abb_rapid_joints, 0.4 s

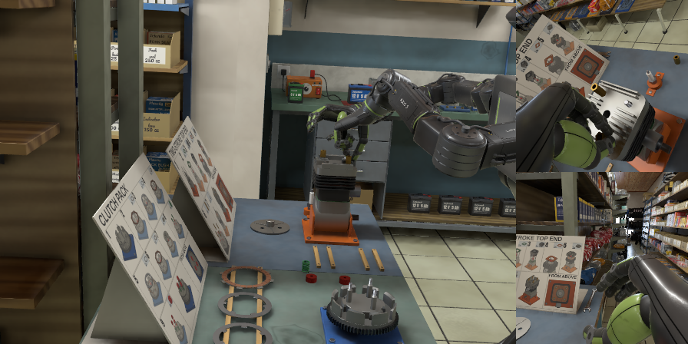R joints 59 84 -72 108 -165 0 -74, 539 -322 215, 48 62 -62, 86 -17 49, 47, tips 15 16 124, 21 78 126, 4 78 126, -13 78 122, -28 80 109. L joints 82 29 -69 105 64 -81 41, 496 19 223, -1 1 -100, -84 54 1, 0, tips 17 -37 123, 20 -51 124, 6 -44 71, -10 -40 63, -21 -39 57. Torso joints 462. Base. Camera 732 1591 611, 0 -96 -27, -100 -1 5
T_ROB_R: MoveAbsJ [59.3,84.0,-72.5,107.8,-164.8,0.3,-73.8], vmax, fine, tool0;
T_ROB_R: g_MoveTo 46.7;
T_ROB_R: Set_thumb [14.7,16.1,124.4];
T_ROB_R: Set_index [20.7,77.5,125.5];
T_ROB_R: Set_middle [3.8,78.1,125.7];
T_ROB_R: Set_ring [-12.7,78.2,122.0];
T_ROB_R: Set_little [-27.7,79.8,109.0];
T_ROB_L: MoveAbsJ [82.4,28.6,-69.2,105.4,63.9,-80.6,40.9], vmax, fine, tool0;
T_ROB_L: g_MoveTo 0.0;
T_ROB_L: Set_thumb [17.2,-37.5,123.3];
T_ROB_L: Set_index [19.8,-51.2,124.1];
T_ROB_L: Set_middle [6.3,-43.6,70.9];
T_ROB_L: Set_ring [-9.6,-40.2,62.6];
T_ROB_L: Set_little [-21.1,-39.5,57.0];
Set_torso [461.9];
Set_base [0.0,0.0,0.0];

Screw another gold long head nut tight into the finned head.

T_ROB_R: MoveAbsJ [60.2,83.5,-73.6,107.4,-164.8,0.3,-73.8], vmax, fine, tool0;
T_ROB_R: g_MoveTo 46.8;
T_ROB_R: Set_thumb [14.8,16.2,124.4];
T_ROB_R: Set_index [20.7,77.3,125.5];
T_ROB_R: Set_middle [3.7,78.0,125.7];
T_ROB_R: Set_ring [-12.7,78.3,121.9];
T_ROB_R: Set_little [-27.7,80.0,109.0];
T_ROB_L: MoveAbsJ [79.5,28.2,-63.5,89.8,91.0,-76.0,-17.0], vmax, fine, tool0;
T_ROB_L: Set_thumb [17.1,-56.2,115.8];
T_ROB_L: Set_index [20.0,-33.1,115.4];
T_ROB_L: Set_middle [6.3,-43.7,65.7];
T_ROB_L: Set_ring [-9.7,-40.3,58.7];
T_ROB_L: Set_little [-20.9,-39.9,53.7];
Set_base [-0.1,0.0,0.0];
